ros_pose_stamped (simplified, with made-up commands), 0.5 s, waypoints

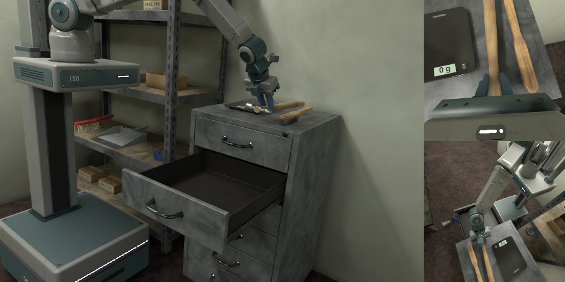R 658 380 304, 7 52 -85, 99 -13 1, 24. Camera 1172 -659 509, -56 78 -29, 80 60 7
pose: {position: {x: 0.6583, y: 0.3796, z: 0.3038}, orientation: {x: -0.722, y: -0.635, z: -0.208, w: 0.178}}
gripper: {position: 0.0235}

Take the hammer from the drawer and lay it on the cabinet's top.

pose: {position: {x: 0.6586, y: 0.3848, z: 0.2756}, orientation: {x: -0.722, y: -0.635, z: -0.209, w: 0.180}}
gripper: {position: 0.0004}
